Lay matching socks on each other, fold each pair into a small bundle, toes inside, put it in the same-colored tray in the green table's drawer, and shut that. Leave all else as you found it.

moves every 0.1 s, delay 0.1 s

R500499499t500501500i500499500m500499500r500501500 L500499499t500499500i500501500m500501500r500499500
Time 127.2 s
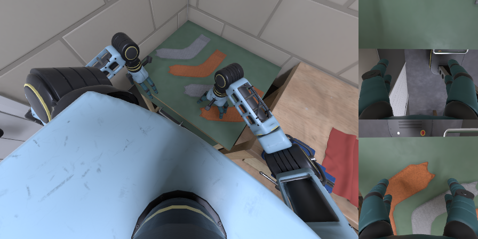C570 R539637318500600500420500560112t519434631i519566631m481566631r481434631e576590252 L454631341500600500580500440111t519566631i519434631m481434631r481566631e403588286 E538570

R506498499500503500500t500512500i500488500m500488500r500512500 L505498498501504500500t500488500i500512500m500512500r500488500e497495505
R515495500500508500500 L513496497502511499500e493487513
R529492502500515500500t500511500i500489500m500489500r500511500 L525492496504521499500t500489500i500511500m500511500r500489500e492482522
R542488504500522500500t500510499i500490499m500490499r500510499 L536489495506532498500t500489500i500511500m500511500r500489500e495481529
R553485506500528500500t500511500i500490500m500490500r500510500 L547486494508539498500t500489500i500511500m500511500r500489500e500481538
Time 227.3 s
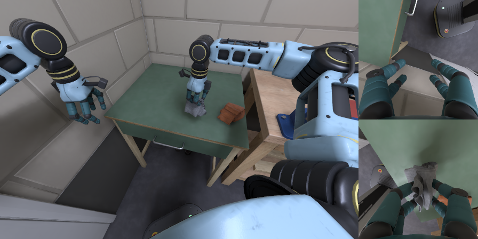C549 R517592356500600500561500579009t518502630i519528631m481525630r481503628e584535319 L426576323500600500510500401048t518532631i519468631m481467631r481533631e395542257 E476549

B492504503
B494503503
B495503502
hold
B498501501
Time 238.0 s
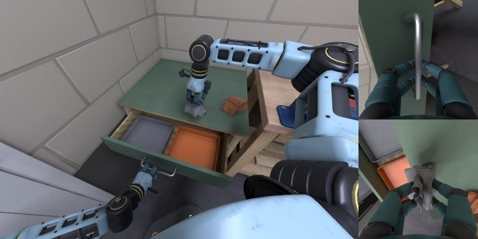C549 R516592357500600500561500579009t518502630i519528631m481525630r481503628e583535319 L471643301525558577482581445000t518506630i519493630m481494630r481506630e390590228 E476549

hold
hold
R487500496
R473502494
R454504491
R441506489500501500500
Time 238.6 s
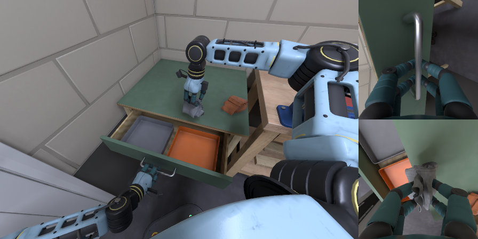C549 R512592356500600500561500579009t518502630i519528631m481525630r481503628e581534320 L471643300525558577482581445000t518505630i519493630m481494630r481506630e390590227 E476549

R433508488e445494516
R429508487
R428508486501501501500 L499498499
R427508486
R427509486501501501500
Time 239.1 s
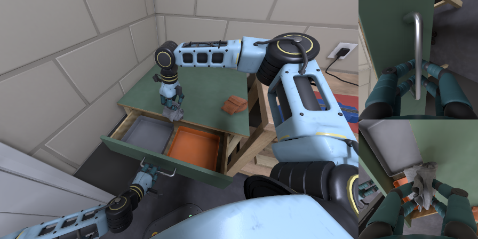C549 R487595352501600499562500578009t518502630i519528631m481525630r481503628e561532325 L471643300525558577482581445000t518505630i519493630m481494630r481506630e390590227 E476549

R429513486501501501500e433507499
R435523487501501501500
R444536488501501501500
R460550492
R475561495
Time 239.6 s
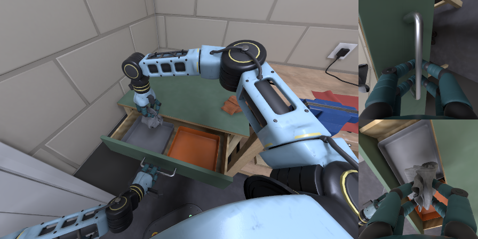C549 R463604347501600499564500577009t518502630i519528631m481525630r481503628e537536325 L471643300525558577483581445000t518506631i519493630m481494630r481506630e390590228 E476549

R488568497e481534499
R496570498
R499568498
R501563499
R501556499
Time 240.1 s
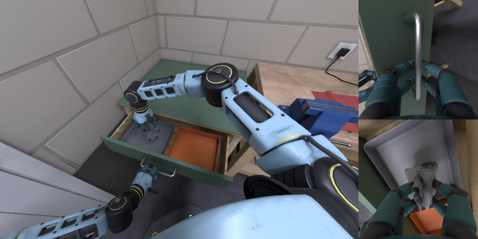C549 R458629346501600499564500577009t518502630i519528631m481525630r481503628e528549324 L471643300525558577483581445000t518506631i519493630m481494630r481506630e390590227 E476549

R502548499
R502538499
R501529500
R500518499
hold
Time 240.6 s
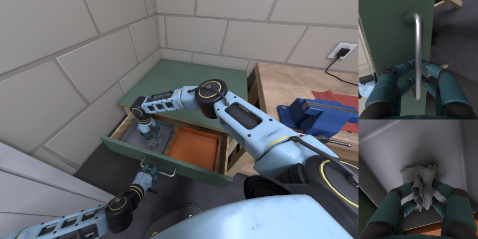C549 R458645346500600500564500577009t518502630i519528631m481525630r481503628e525559323 L471643300525558577482581445000t518506631i519493630m481494630r481506630e390590227 E476549

hold
R501501499
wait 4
R501500499t500510494
R501501499t500501498i500487497m500490498r500503498e496498499
R500502499t500476503i500503500m500506501r500477504e497499498
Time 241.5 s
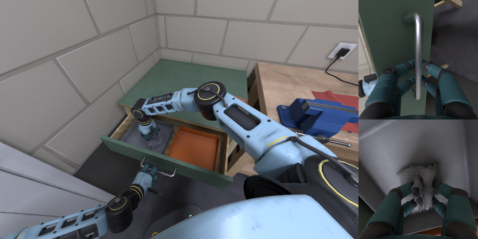C549 R458647346500600500564500577009t518502630i519528631m481525630r481503628e524561322 L471643300525558577483581445000t518506631i519493630m481494630r481506630e390590227 E476549

R500503499t500461502i500517500m500519501r500455503
Rt500458500i500521500m500523500r500453501
R500500499t500468498i500521500m500523500r500465499
R500494499t500484498i500515499m500518498r500483498
R501487499t500495499i500506500m500513499r500494499
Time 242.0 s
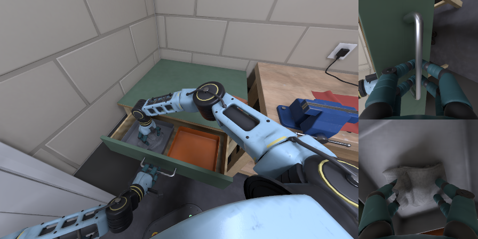C549 R458648346500600500564500577069t518458632i519544631m481544631r481459632e523561322 L471643300525558577482581445000t518506631i519493630m481494630r481506630e390590227 E476549

R501476499i500500501
R501464499i500497500m500497500
R500449499i500497500m500493501
R500438499m500492501e510465504
R500435499
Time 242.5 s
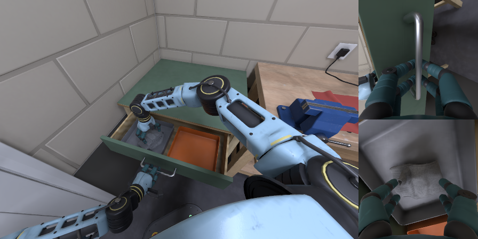C549 R458639346500600500564500577078t518453631i519548631m481552630r481453631e526556324 L471643300525558577482581445000t518506631i519494630m481494630r481506630e390590227 E476549

R500441499
R501458498
R501476499
hold
hold
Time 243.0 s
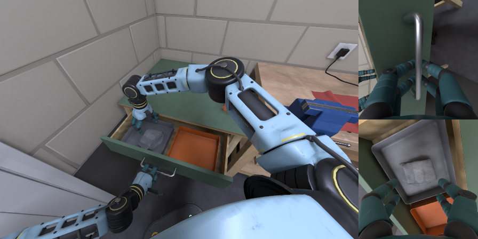C549 R458619346500600500564500577077t518453631i519547631m481547631r481453631e529545325 L471643300525558577482581445000t518506631i519494630m481494630r481506630e390590227 E476549

R500498499
hold
R500496498t500507500i500494500m500494500r500506500
R500483499t500513500i500487500m500488500r500512500
R502467499t500513500m500488500r500512500
R511452502t500503500i500495500m500495500r500505500
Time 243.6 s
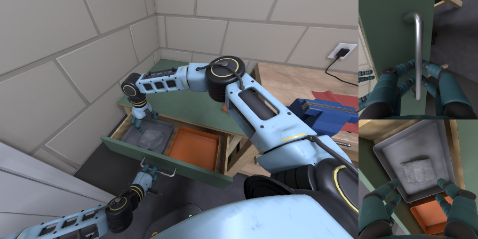C549 R458617346500600500564500577067t518459631i519543631m481543631r481457631e529544324 L471643300525558577482581445000t518506631i519494630m481494630r481506630e390590227 E476549

R524446506t500513498i500479497m500479497r500521497e524473502
R542455511500501500500t500504500i500494500m500495500r500505500e539475504
R557468516500503500500t500515497i500479495m500479495r500521495
R568482519t500496501i500506501m500506501r500494501
R573490521499503499500
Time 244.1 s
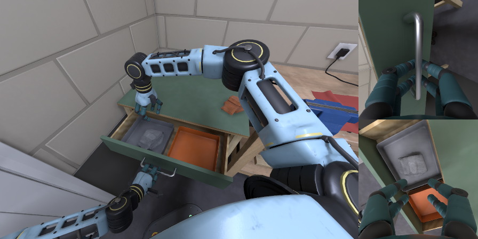C549 R468601349499600501564500577037t518472630i519525630m481527630r481474630e541535326 L471643300525558577483581445000t518506631i519494630m481494630r481506630e390590228 E476549

R575494522499503499500e561499498
R576496522499503499500e558500494
R576497522499503499500i500503500m500502500
R576497521499503499500t500499500 Li500511495
R576497521
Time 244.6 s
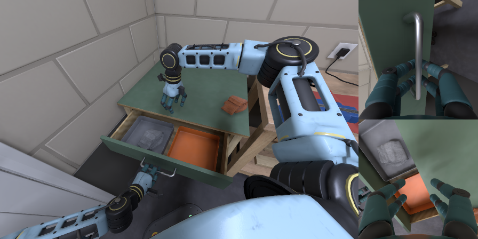C549 R495598358499600500567500574048t518468631i519532631m481533631r481467631e564534325 L471643300525558577482581445000t518506630i519494630m481494630r481506630e390590227 E476549

R576497521500503499500
R575497522e543508483
R575497521500503499500e539507482
R575497522500503499500e534507482
R576497521e531508482
